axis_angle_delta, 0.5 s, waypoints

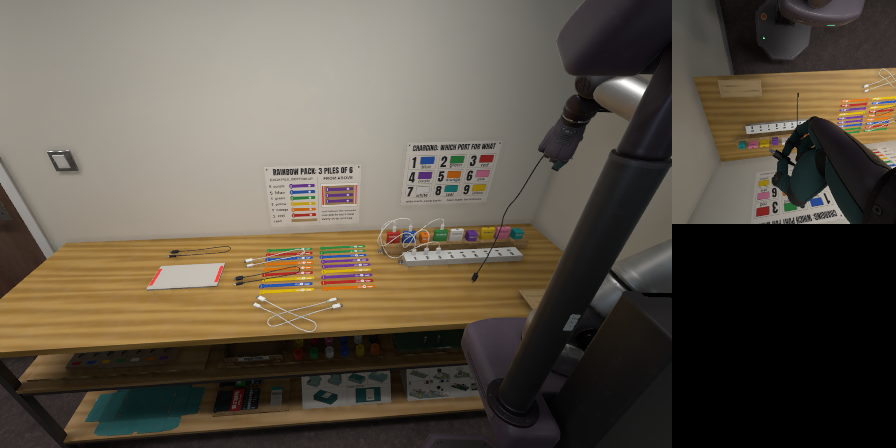R 445 -124 540, 74 -45 -50, -34 39 -86, 0, tips 19 36 106, 19 56 108, 6 45 62, -11 44 55, -22 42 51. Base. Camera -391 470 823, 85 2 -52, 2 -100 0

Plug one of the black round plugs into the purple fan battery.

position: 0.0 0.1 0.0; rotation: -0.97 -0.08 -0.24 0.1; gripper: 0.0; thumb: 0.1 0.6 -0.3; index: 0.1 -0.7 -0.4; middle: 0.0 0.0 0.0; ring: 0.0 0.0 0.0; little: 0.0 0.0 0.0
base: 0.0 0.2 0.0
